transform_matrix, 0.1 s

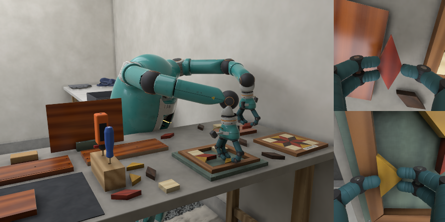R 612 -350 25, 5 -1 -100, -86 50 -5, 23, tips 0 -22 130, 12 18 131, -12 18 131. L 564 74 62, 4 11 -99, 93 -38 -1, 29, tips 0 25 130, 12 -21 131, -12 -21 131. Base. Camera 923 -1303 432, -51 83 -21, 85 52 -1
right matrix: -0.499 -0.865 0.053 0.612 -0.866 0.500 -0.011 -0.350 -0.017 -0.051 -0.999 0.025; gripper: 0.023; thumb: 0.000 -0.022 0.130; index: 0.012 0.018 0.131; middle: -0.012 0.018 0.131
left matrix: 0.375 0.926 0.039 0.564 0.920 -0.377 0.112 0.074 0.118 -0.006 -0.993 0.062; gripper: 0.029; thumb: 0.000 0.025 0.130; index: 0.012 -0.021 0.131; middle: -0.012 -0.021 0.131
base: 0.000 0.000 0.000

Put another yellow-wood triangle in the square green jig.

right matrix: -0.499 -0.865 0.051 0.612 -0.867 0.499 -0.011 -0.351 -0.016 -0.050 -0.999 0.025; gripper: 0.024; thumb: 0.000 -0.024 0.130; index: 0.012 0.019 0.131; middle: -0.012 0.019 0.131
left matrix: 0.375 0.926 0.039 0.565 0.920 -0.377 0.112 0.074 0.118 -0.006 -0.993 0.062; gripper: 0.014; thumb: 0.000 0.011 0.123; index: 0.012 -0.010 0.126; middle: -0.012 -0.010 0.125
